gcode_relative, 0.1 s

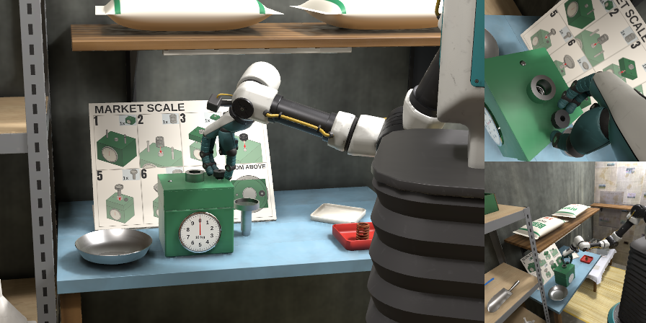R 518 -425 167, -2 -1 -100, 84 -55 -1, 33, tips 15 23 125, 23 71 125, 6 71 126, -10 40 66, -22 39 59. Base. Camera 62 1148 620, 24 -94 -26, -97 -25 1

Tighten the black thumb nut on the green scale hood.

G91 G1 X0.0 Y0.0 Z0.0 A0.0 B0.0 C11.2 S33.0
